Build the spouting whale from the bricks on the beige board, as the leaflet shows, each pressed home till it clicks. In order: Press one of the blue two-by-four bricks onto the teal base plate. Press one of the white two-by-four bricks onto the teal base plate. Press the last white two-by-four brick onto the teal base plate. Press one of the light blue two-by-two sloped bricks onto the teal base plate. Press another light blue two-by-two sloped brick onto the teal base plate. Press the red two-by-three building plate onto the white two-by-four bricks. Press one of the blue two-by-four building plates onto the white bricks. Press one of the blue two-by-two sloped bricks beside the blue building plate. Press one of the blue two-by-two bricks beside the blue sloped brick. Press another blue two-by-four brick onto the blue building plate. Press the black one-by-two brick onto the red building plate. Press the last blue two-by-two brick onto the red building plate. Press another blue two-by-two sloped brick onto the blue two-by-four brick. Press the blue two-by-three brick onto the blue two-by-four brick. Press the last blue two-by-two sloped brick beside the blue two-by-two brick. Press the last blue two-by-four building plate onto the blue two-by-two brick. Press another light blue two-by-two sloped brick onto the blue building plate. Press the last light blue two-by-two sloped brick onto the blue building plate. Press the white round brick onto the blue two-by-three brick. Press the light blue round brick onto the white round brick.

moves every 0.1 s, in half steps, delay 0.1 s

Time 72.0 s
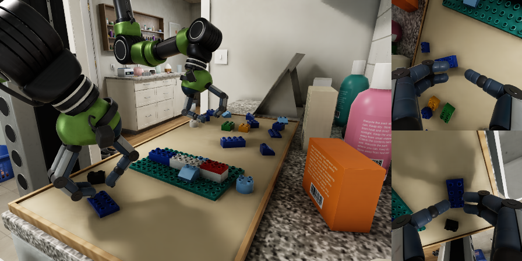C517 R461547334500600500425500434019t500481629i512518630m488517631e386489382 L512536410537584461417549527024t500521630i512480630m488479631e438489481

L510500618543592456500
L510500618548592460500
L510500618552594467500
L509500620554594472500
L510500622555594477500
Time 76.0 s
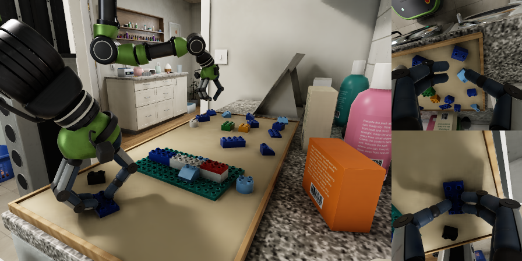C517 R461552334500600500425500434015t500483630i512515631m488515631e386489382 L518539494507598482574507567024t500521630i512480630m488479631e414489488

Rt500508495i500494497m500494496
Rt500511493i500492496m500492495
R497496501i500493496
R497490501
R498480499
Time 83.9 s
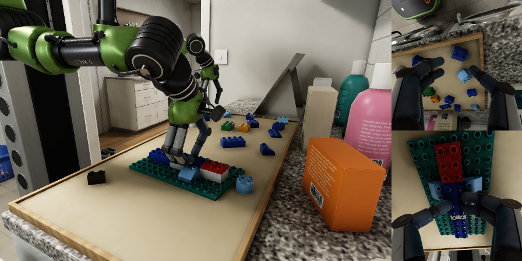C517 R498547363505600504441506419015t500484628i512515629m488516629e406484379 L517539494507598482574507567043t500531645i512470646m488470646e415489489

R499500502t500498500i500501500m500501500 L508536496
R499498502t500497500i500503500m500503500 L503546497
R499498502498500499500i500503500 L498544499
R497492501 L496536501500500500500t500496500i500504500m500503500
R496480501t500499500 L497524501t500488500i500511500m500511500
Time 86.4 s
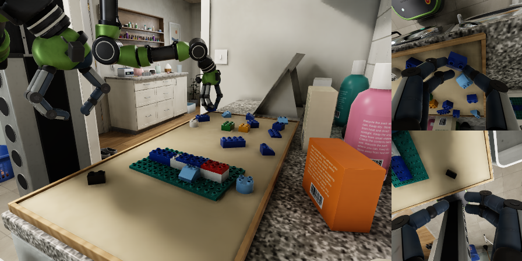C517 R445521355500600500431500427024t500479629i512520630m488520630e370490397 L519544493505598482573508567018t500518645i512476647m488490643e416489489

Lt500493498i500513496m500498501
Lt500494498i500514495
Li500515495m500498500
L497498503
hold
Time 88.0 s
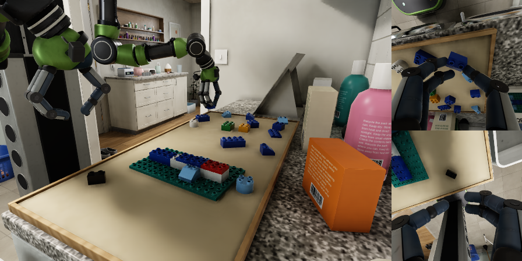C517 R445521355500600500431500427024t500479629i512520630m488520630e370490397 L516539484509598483566507575018t500519645i512477647m488490643e414489491

L460484378475426481500
L461488380464416481500
L463492387455410484500
L466494393446408492500
L467496395441406500500
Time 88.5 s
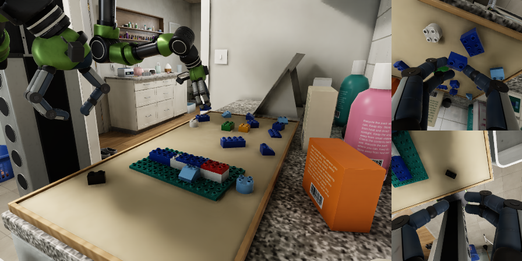C517 R445521355500600500431500427024t500479629i512520630m488520630e370490397 L510536459534590473518522596018t500518645i512477647m488490643e411488498

L468496398435406509500
L468496398436406520500t500490497
L468496398437408529500
L471496396440408538500
L471494396446408547500
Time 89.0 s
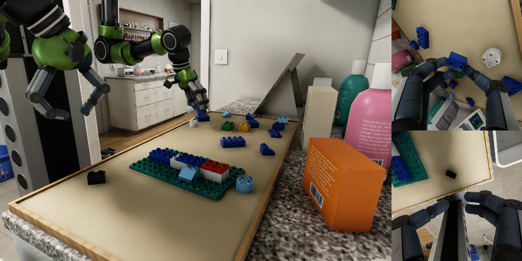C517 R445521355500600500431500427024t500479629i512520630m488520630e370490397 L504535438547580463456557569018t500519645i512477647m488490643e417489498

L472494397452406553500
L472494397460406560500
L472492397469404563500
L474492398477404566500
L474490398487404567500
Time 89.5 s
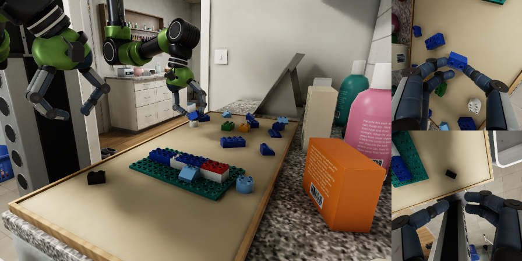C517 R445521355500600500431500427024t500479629i512520630m488520630e370490397 L499534418538587470410542508018t500519645i512477647m488490643e429490489

L474490398495402568500t500491497m500499500
L475490396505402565500
L476492394512400562500
L474492391521400556500
L474492387530400549500
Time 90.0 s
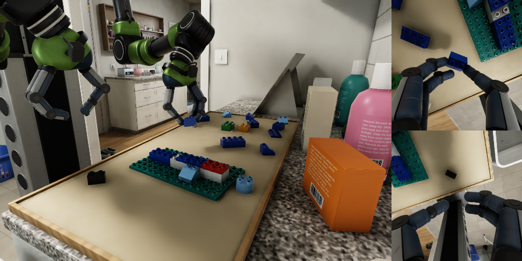C517 R445521355500600500431500427024t500479629i512520630m488520630e370490397 L494534398511599491417505445018t500519645i512477647m488489643e443488474

L473494384533406539500
L471500382534412529500
L471508388529426519500
L473518402522444510500
L481528428513464505500
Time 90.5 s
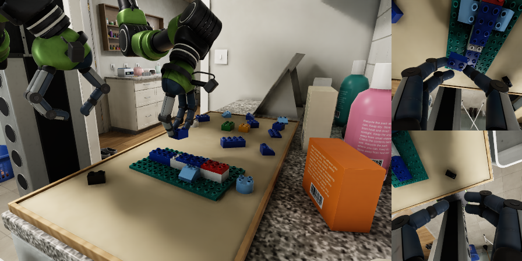C517 R445521354500600500431500427024t500479629i512520630m488520630e370490397 L488535375489598514459508409018t500519645i512477647m488489643e452480455

L489534458
L495530483
L499518497
hold
hold
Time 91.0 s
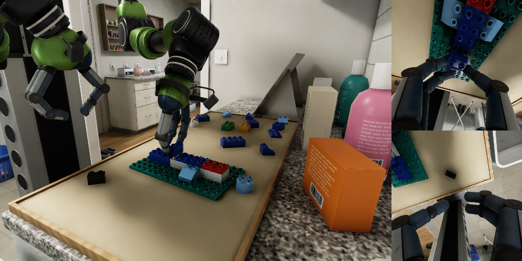C517 R445521354500600500431500427024t500479629i512520630m488520630e370490397 L487540370487598516466511407018t500519645i512477647m488489643e453478450

L499500502
hold
Rt500499501i500501501m500501501
R499498502t500493507i500507507m500507507 Lt500490497i500518494m500501500
Rt500476516i500523516m500523516
Rt500459516i500541516m500541516
Rt500459509i500544508m500544508
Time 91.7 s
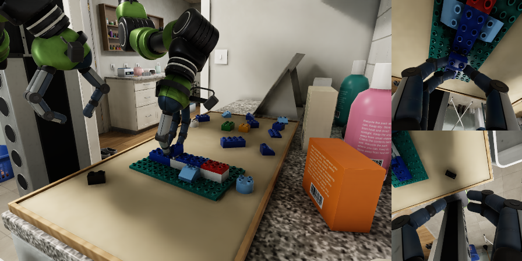C517 R445521354500600500431500427055t500463642i512535643m488535643e370490397 L487540370487598516466510407018t500519645i512477647m488490643e453478450

hold
Rt500487499i500515498m500515498
Rt500493499m500505499
Rt500496499
Rt500503499i500495500m500496500 L499498504500498500500
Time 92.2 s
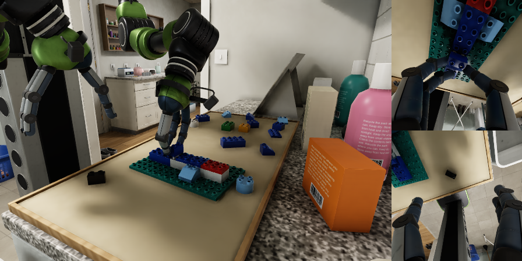C517 R445521354500600500431500427126t500426646i512574647m488574647e370490397 L487540370487598516466510407018t500519645i512477647m488490643e453478450

Rt500512499i500488500m500488500 L499500504497494501500
R499500502i500488500m500488500 L501502504493492502500t500491498i500517494m500499501
Rt500511500i500489500m500489500 L503504503493492502500
Rt500512500i500489500m500489500 L504502501
Rt500512500i500489500m500489500 Lt500492497i500514495m500499500
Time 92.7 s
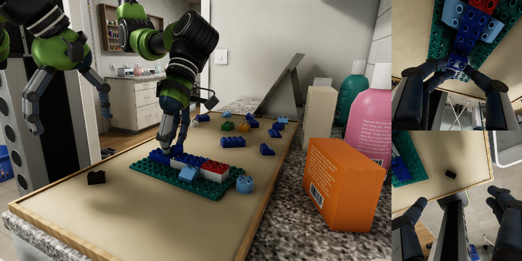C517 R445521354500600500431500427102t500440646i512559647m488559647e370490397 L487541370486598512469508405019t500519646i512478646m488489644e453479452

Rt500511500i500489500m500489500 L502500501i500513496
Rt500512500i500489500m500489500 L499502502t500493498i500512497m500498501
Rt500512500i500489500m500489500 L499506502
Rt500512500i500488500m500489500 L499508502i500514496
Rt500512500i500488500m500489500 L499512504
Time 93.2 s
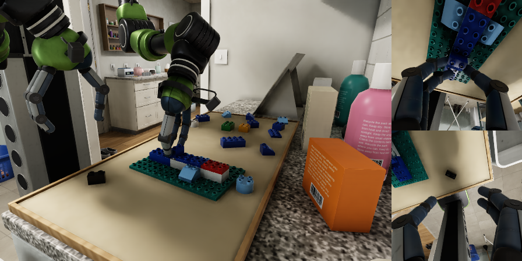C517 R445521354500600500431500427066t500458646i512542647m488542647e370490397 L488541370486598512470507405020t500519646i512477646m488487645e453479452

Rt500501500i500499500m500499500 L497514503i500512496
Rt500507499i500495499m500494499 L497518503t500494498
R499500502t500504500i500496500m500496500 L497518503i500511497m500499500
Ri500495500m500495500 Li500512497
Rt500504500i500497500m500497500 L499512504t500493498i500515496m500501499
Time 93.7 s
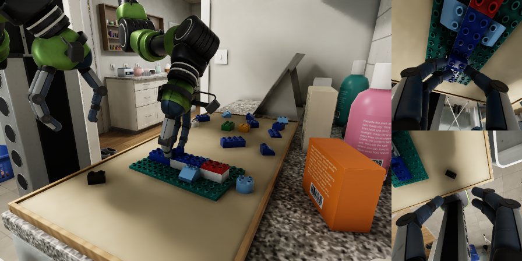C517 R445521354500600500431500427047t500469645i512532647m488533647e370490397 L488543370486598512470507405020t500519645i512477646m488487645e453479452

Rt500513497i500490498m500490498 Lt500491497i500517495m500503499
Rt500499500i500499500m500498500 Lt500490497m500504499
Lt500489497i500518495
Rt500493501
hold
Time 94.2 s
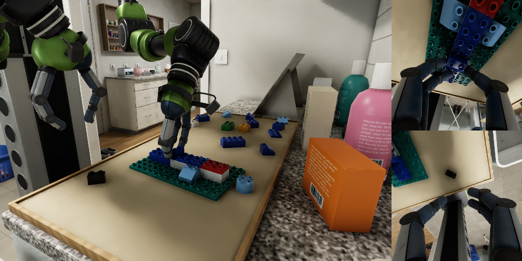C517 R445521355500600500431500427041t500470645i512529646m488529647e370490397 L488543370486598512470507405019t500519645i512477646m488487644e453479452

hold
L499506504t500492497i500513497m500503499
L499500502t500497499i500504499m500501499
Lt500501500i500499500m500499500
L499498502t500502500i500498500m500497501
L499496504t500503500i500498500m500495501
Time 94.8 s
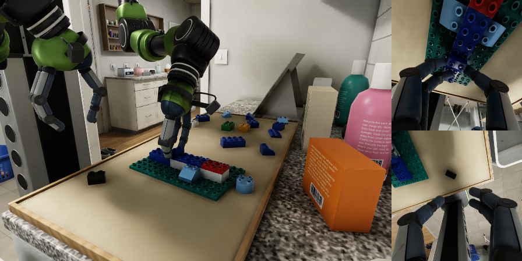C517 R445521354500600500431500427043t500469645i512530647m488529647e370490397 L488543370486598512470507405022t500520645i512475646m488488644e453479452

L497492503t500504500i500497500m500494501
L497478503t500510500i500492500m500486501
L499462504500498500500i500494500m500487501
L508448513501496498500i500498500m500490501
L520446528501494498500i500502500m500495501
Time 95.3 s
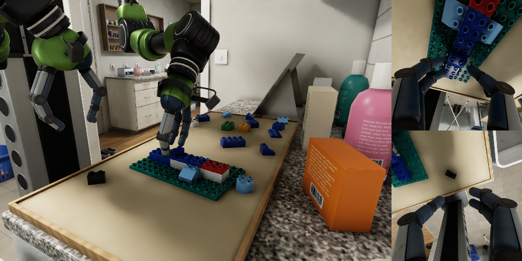C517 R445521354500600500431500427043t500469645i512530647m488529647e370490397 L488538370486598512471507405042t500530645i512468646m488473646e453479452

L541454552501490496500
L560468576499486496500
L574482596499484496500
L581492607500482494500
L585500608500482494500
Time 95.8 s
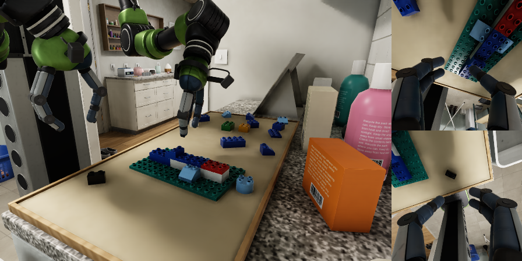C517 R445521354500600500431500427043t500469645i512530647m488529647e370490397 L499532384487599510480507402043t500531645i512470646m488471646e453482461

L585504608501482492500
L587506609501482492500
L585506608501482492500
L585506608499482491500
L585506608499482491500
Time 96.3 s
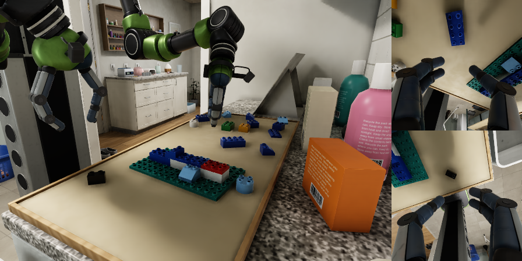C517 R445521354500600500431500427043t500469645i512530647m488529647e370490397 L517533406491599508493508401043t500531645i512470646m488471646e454485470

L585506608499482491500
L585506608499482491500
L585506608499482491500
L585506608498482493500
L585506608498482493500
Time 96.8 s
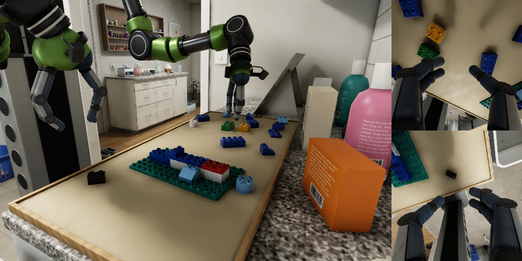C517 R445521355500600500431500427043t500469645i512530647m488529647e370490397 L534534428496600506506506400043t500531645i512470646m488471646e456485477

L583508608500484494500
L578512599500484494500
L570514586500486494500
L552516565499488496500
L533514544
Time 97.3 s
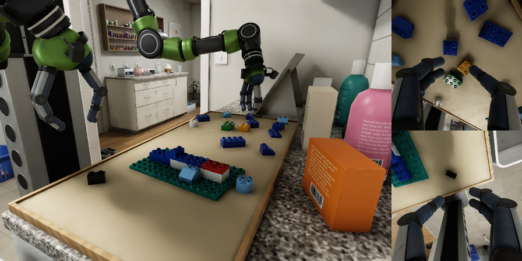C517 R445521355500600500431500427043t500469645i512530647m488529647e370490397 L549537447499600505517505402043t500531645i512470646m488471646e463483481

L515510524501496498500
hold
hold
hold
hold
L500510500
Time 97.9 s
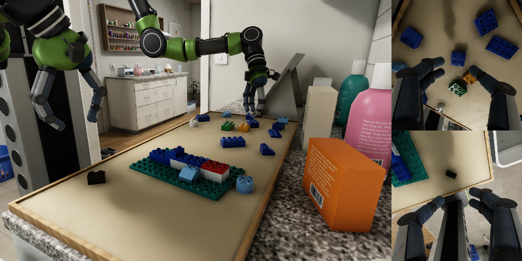C517 R445521355500600500431500427043t500469645i512530647m488529647e370490397 L551539450499600505519505402043t500531645i512470646m488471646e464483482

L499522502498498499500
L499538502
L497546501
L497544501
L498534499t500496500i500503500m500504500
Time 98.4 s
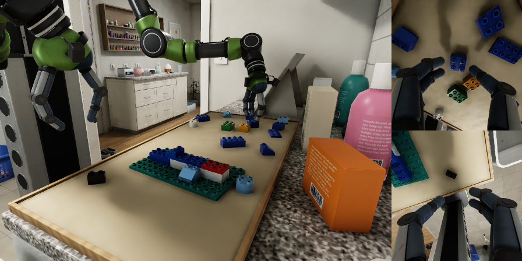C517 R445521355500600500431500427043t500469645i512530647m488529647e370490397 L552546450499600504520504402043t500531645i512470646m488471646e464483482

L498522499t500489500i500511500m500511500
L498512499t500494500i500504500m500504500
Lt500494498i500505499m500504499
Lt500487495i500510497m500510497
L497500501t500479492i500517495m500517495
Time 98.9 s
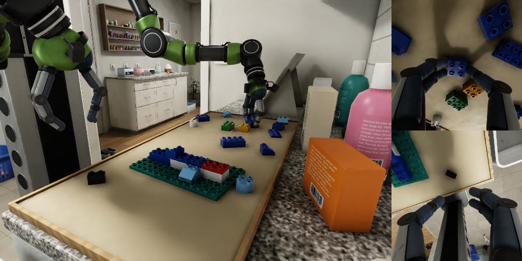C517 R445521355500600500431500427043t500469645i512530647m488529647e370490397 L552549450499600504520504402028t500522644i512477646m488477646e464483482

Lt500480492i500517494m500518494
hold
L497496501
L497482501
L496464499500502500500i500517495
L484448486500504500500
L465442467500508500500
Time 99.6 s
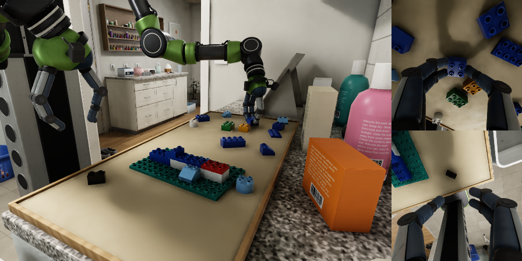C517 R445521355500600500431500427043t500469645i512530647m488529647e370490397 L551545449499600504519504402026t500521644i512478646m488478646e464483482

L435448439500516500500
L409458415500524500500
L391470398500528500500
L382480389500532500500
L379486386500534500500
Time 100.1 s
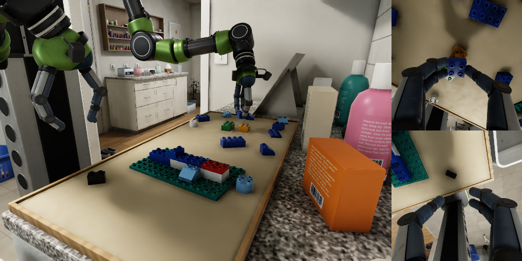C517 R445521355500600500431500427043t500469645i512530647m488529647e370490397 L535537433501600505504505400026t500521644i512478646m488478646e453486479

L379488386500536500500
L381490386500536500500
L380490388500536500500
L381490386500538500500
L379490386500538500500
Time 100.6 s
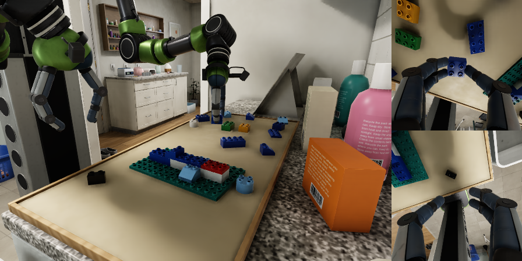C517 R445521355500600500431500427043t500469645i512530647m488529647e370490397 L512535409503600505479506402026t500521644i512478646m488478646e446488476

L379490386499538502500
L378492387499538502500
L383496391499536502500
L388502395500534500500
L406514412500530500500
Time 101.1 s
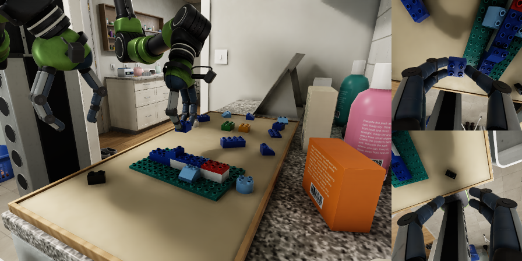C517 R445521354500600500431500427043t500469645i512530647m488529647e370490397 L488534386504600505455507411026t500521644i512478646m488478646e443487469

L425524429499524502500
L453532458499514502500
L476534479499508502500
L491524495
L497514501
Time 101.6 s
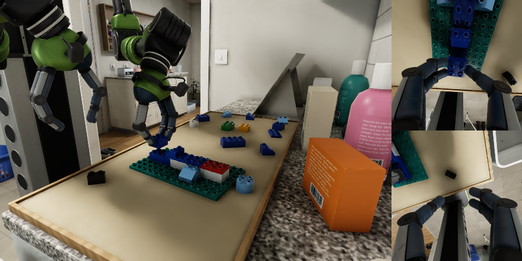C517 R445521354500600500431500427043t500469645i512530647m488529647e370490397 L479539377504600505445507417026t500521644i512478646m488478646e443485463

hold
hold
hold
L499502502
L501506503501502498500t500482493i500518493m500518494
L501508503
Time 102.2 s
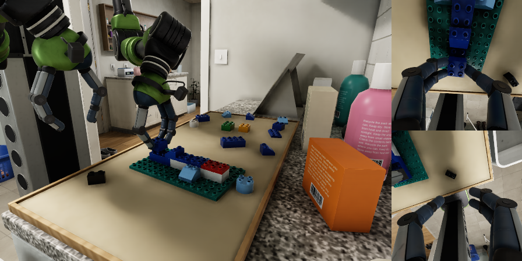C517 R445521354500600500431500427043t500469645i512530647m488529647e370490397 L479540377504600505445506417026t500521644i512478646m488478646e443485464

L499506502
L497504503
L496502505
L496504505
hold
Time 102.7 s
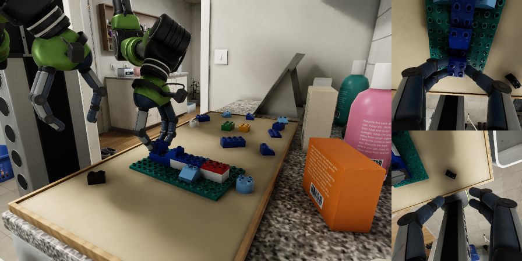C517 R445521354500600500431500427043t500469645i512530647m488529647e370490397 L479542377505600505444507417025t500521644i512479646m488479646e443485464

L499508502503500499500
L499512502506500496500
L499516502
L499518502506500496500
L499518504497500501500
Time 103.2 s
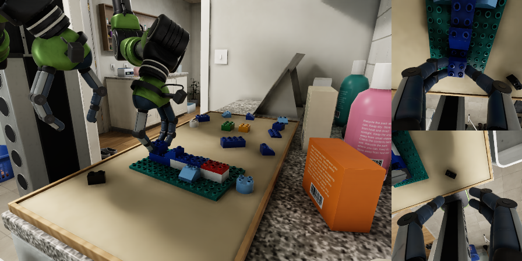C517 R445521355500600500431500427043t500469645i512530647m488529647e370490397 L479542377507600507444510418025t500521644i512479646m488479646e443485463

L501516504492500506500
L501516504491500507500
hold
Lt500480493i500516495m500517495
hold
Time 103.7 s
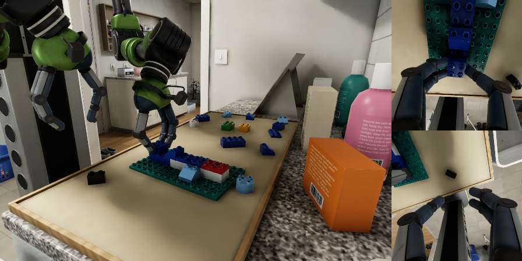C517 R445521355500600500431500427043t500469645i512530647m488529647e370490397 L479543377504600504444505417025t500521643i512479645m488479645e443485464

hold
R498498499500502500500 L499506502500500500500t500490497i500508498m500509498
R499496497 L499500502t500501500i500501500m500501500
L499498502t500502500i500499500m500499500
Lt500503500i500498500m500498500
L497496501t500503500i500497500m500497500
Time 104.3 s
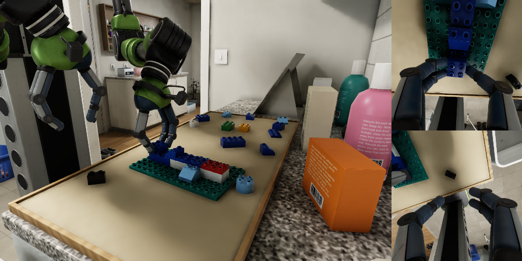C517 R445521354500600500431500428043t500469645i512530647m488529647e370490397 L479543377504600504444505417030t500524644i512476646m488476646e443486464

L497492501t500503500i500497500m500497500
L497478503i500497500m500496500
L501464504498498499500t500503501i500497500
L510454508498496499500t500504502i500497501m500497501
L523450514500490500500
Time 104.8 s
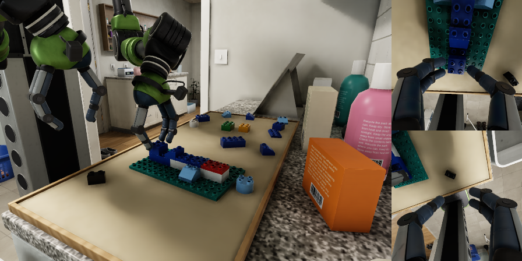C517 R445521354500600500431500428043t500469645i512530647m488529647e370490397 L479538377504600503445505417039t500528645i512472646m488472646e443486465

L550458528500480500500
L576470544500466500500t500501500
L601486557500454500500
L615496566500446500500
L622504568500442500500
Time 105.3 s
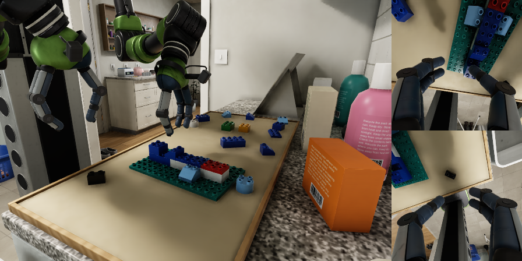C517 R445521354500600500431500428043t500469645i512530647m488529647e370490397 L494533385503600504465505406043t500530645i512471647m488470647e446486467

L622508570500440500500
L620512568498442499500
L617514566498446499500
L603516557501456498500
L587518549501464498500
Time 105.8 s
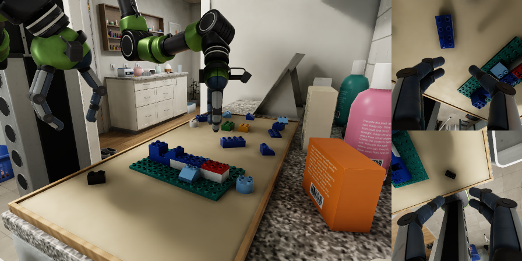C517 R445521354500600500431500428043t500469645i512530647m488529647e370490397 L518535399500600504503504400043t500531645i512471647m488470647e451485470

L561518536501476498500
L540516525501484498500
L521510514
hold
hold
